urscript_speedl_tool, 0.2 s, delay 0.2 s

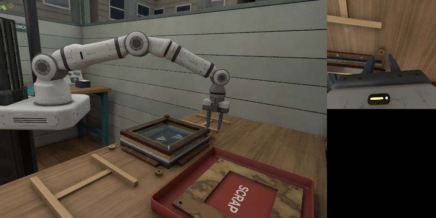R 246 285 815, 0 100 0, 89 0 -46, 39. Base. Camera 351, 1 26 97, 100 -5 0

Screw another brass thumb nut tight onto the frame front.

speedl(in_tool([0.000, 0.000, 0.098, 0.00, 0.00, 0.00]), a=5)
rq_move(164)
set_base([0.000, 0.000, 0.00])
